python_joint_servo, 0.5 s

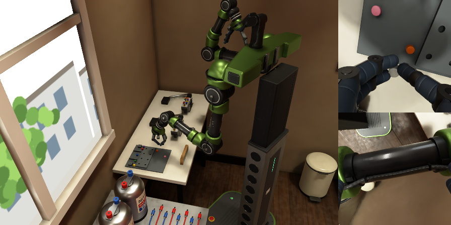R joints -5 79 126 -4 115 2, 275 -196 1551, 0 0 -100, 100 0 0, 126, tips 0 -75 146, 12 74 147, -12 74 147. L joints 4 -1 105 -22 -73 -143, 505 284 929, -2 -3 -100, 77 64 -4, 3, tips 0 12 145, 12 -4 145, -12 -12 147. Torso joints 741. Base. Camera -663 1274 2261, 60 -56 -58, -71 -70 -5
right.servo_j([-0.091, 1.381, 2.202, -0.065, 2.002, 0.043])
right.gripper.move(0.126)
right.move_thumb(0.000, -0.075, 0.146)
right.move_index(0.012, 0.074, 0.147)
right.move_middle(-0.012, 0.074, 0.147)
left.servo_j([0.065, -0.013, 1.836, -0.383, -1.277, -2.499])
left.gripper.move(0.003)
left.move_thumb(0.000, 0.012, 0.145)
left.move_index(0.012, -0.004, 0.145)
left.move_middle(-0.012, -0.012, 0.147)
torso.move(0.741)
base.move(0.000, 0.000, 0.000)

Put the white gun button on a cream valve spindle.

left.servo_j([-0.256, 0.137, 1.804, -0.577, -1.583, -2.162])
left.gripper.move(0.000)
left.move_thumb(0.000, 0.008, 0.143)
left.move_index(0.012, -0.004, 0.144)
left.move_middle(-0.012, -0.005, 0.144)
